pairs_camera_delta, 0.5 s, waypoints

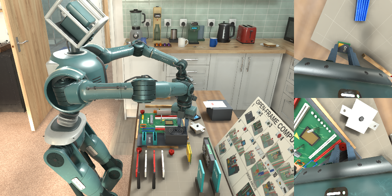R 174 146 1174, 0 90 43, 88 20 -42, 22. L 219 -14 1574, 1 91 42, -92 17 -34, 31. Base. Camera 683, 0 -91 -42

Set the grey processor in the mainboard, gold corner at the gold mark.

R: position x=+0 y=-6 z=-3 grip=+10 | L: position x=-1 y=-5 z=-4 rotation rx=+0.0 ry=-1.4 rz=-0.6 grip=-31
